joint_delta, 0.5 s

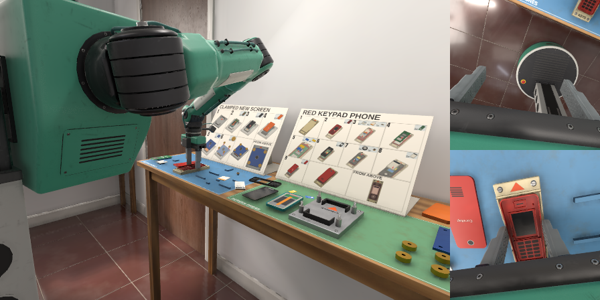R joints 102 -4 -121 80 -71 61 86, 565 111 26, 0 0 -100, -18 -98 0, 49. L joints 104 67 -79 134 111 -103 71, 381 278 263, 0 0 -100, 0 -100 0, 110. Torso joints 578. Base. Camera -192 -579 305, 80 56 -21, 58 -82 3

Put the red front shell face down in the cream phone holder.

R500500500501500500500515 L500501500499500500499448 B500500500
